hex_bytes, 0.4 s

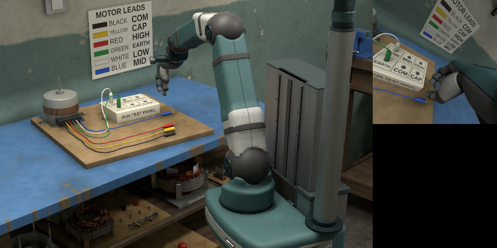R -82 648 1924, -8 100 5, -27 -7 96, 17, tips 15 31 124, 24 62 125, 7 62 125. Base. Camera 760, 0 37 93, 100 0 0

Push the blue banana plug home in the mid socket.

7717F09538BA72E718D3B800800800800800800800800800800800800
